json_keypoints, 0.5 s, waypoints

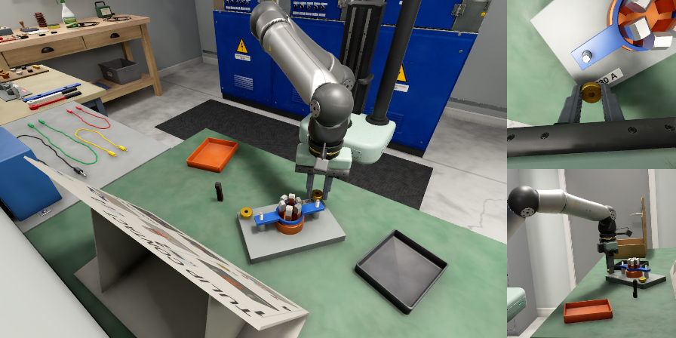R 537 170 49, -1 0 -100, 41 -91 -1, 25. Camera 993 332 486, -63 -48 -62, -59 80 -2
{"arm": {"points": [537.8, 170.0, 168.9, 527.7, 191.0, 49.0, 546.3, 150.0, 48.7]}}

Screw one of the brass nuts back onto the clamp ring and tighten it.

{"arm": {"points": [571.4, 186.9, 221.9, 567.0, 195.7, 101.9, 575.2, 177.2, 102.0]}}
